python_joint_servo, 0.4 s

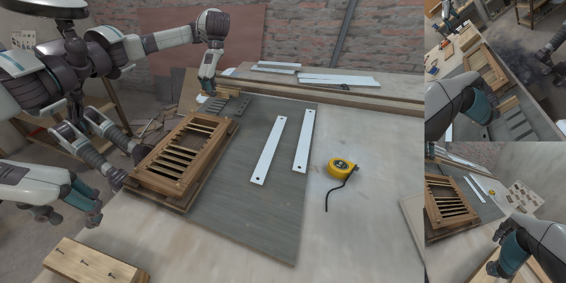R joints 128 85 -74 113 98 -69 -3, 656 -438 184, 0 0 -100, 86 51 0, 53, tips 21 21 153, 30 94 155, 6 95 155. L joints 128 60 -76 114 108 -84 -35, 631 225 137, 2 26 -97, -1 97 26, 0, tips 21 -48 153, 29 -69 155, 5 -69 154. Torso joints 262. Base. Camera 1013 -480 525, -38 66 -65, 89 44 -8
right.servo_j([2.234, 1.487, -1.284, 1.966, 1.716, -1.203, -0.044])
right.gripper.move(0.053)
right.move_thumb(0.021, 0.021, 0.153)
right.move_index(0.030, 0.094, 0.155)
right.move_middle(0.006, 0.095, 0.155)
left.servo_j([2.228, 1.053, -1.332, 1.997, 1.881, -1.464, -0.606])
left.gripper.move(0.000)
left.move_thumb(0.021, -0.048, 0.153)
left.move_index(0.029, -0.069, 0.155)
left.move_middle(0.005, -0.069, 0.154)
torso.move(0.262)
base.move(0.000, 0.000, 0.000)

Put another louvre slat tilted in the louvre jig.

right.servo_j([2.235, 1.487, -1.283, 1.967, 1.717, -1.202, -0.044])
left.servo_j([2.294, 0.807, -1.400, 1.978, 1.766, -1.521, -0.395])
left.move_thumb(0.024, -0.071, 0.144)
left.move_index(0.029, -0.053, 0.149)
left.move_middle(0.006, -0.062, 0.151)
